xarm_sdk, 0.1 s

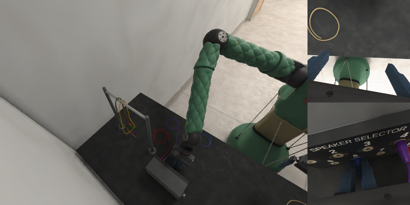R 959 -325 31, 63 12 -77, 18 -98 0, 13. L 640 41 183, 0 0 -100, 0 -100 0, 110. Base. Camera 1134 -226 849, -37 -50 -79, -76 65 -5
right.set_servo_cartesian([959.5, -325.4, 31.4, -179.7, -39.8, 10.2])
right.set_gripper_position(97)
left.set_servo_cartesian([640.0, 40.7, 183.3, -179.9, 0.1, 0.0])
left.set_gripper_position(850)
base.move(0.0, 0.0, 0.0)

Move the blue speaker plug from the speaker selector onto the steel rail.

right.set_servo_cartesian([953.3, -327.7, 31.3, -179.8, -39.9, 10.2])
right.set_gripper_position(0)
left.set_servo_cartesian([640.1, 40.7, 183.2, -179.9, 0.1, 0.0])
